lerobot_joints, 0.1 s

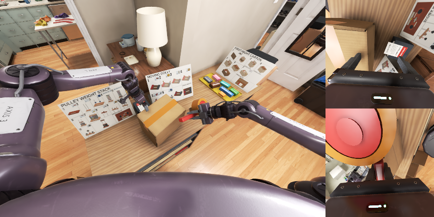R joints 39 69 -62 105 -37 14 -6, 479 -166 251, 27 72 -64, -74 -27 -62, 22. L joints 92 29 -113 76 -60 8 93, 578 144 230, 9 -13 -99, 72 69 -2, 109. Torso joints 860. Base. Head 0 54. Camera 127 -1 811, 58 0 -81, 0 -100 0
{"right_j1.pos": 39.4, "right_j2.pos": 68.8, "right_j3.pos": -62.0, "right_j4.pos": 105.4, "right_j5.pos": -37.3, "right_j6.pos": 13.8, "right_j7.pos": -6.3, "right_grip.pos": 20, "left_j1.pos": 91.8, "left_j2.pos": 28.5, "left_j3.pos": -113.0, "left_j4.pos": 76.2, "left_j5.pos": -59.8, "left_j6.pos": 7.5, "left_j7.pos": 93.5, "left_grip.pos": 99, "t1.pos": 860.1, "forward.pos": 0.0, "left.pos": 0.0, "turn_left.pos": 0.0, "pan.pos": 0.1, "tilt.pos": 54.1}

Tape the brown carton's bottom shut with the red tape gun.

{"right_j1.pos": 49.7, "right_j2.pos": 58.9, "right_j3.pos": -67.0, "right_j4.pos": 89.6, "right_j5.pos": -57.5, "right_j6.pos": 10.5, "right_j7.pos": -12.8, "right_grip.pos": 0, "left_j1.pos": 91.4, "left_j2.pos": 28.4, "left_j3.pos": -113.3, "left_j4.pos": 76.7, "left_j5.pos": -59.2, "left_j6.pos": 5.8, "left_j7.pos": 94.2, "left_grip.pos": 99, "t1.pos": 859.9, "forward.pos": 0.0, "left.pos": 0.0, "turn_left.pos": 0.0, "pan.pos": -0.1, "tilt.pos": 54.1}
